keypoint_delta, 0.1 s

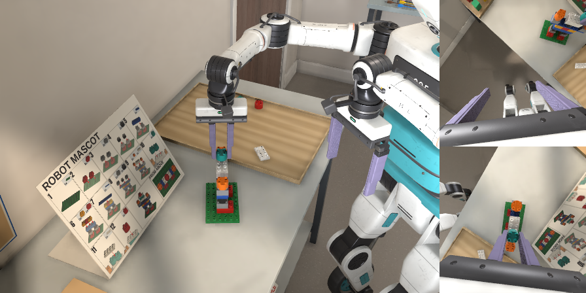R 2 824 996, 0 100 0, -100 0 -2, 30. L 296 724 811, 0 100 0, -42 0 91, 128. Base. Camera 1001, 0 63 78, 100 0 0

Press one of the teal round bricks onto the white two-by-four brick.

R500501500470501500531501501 L500500500 B500500500
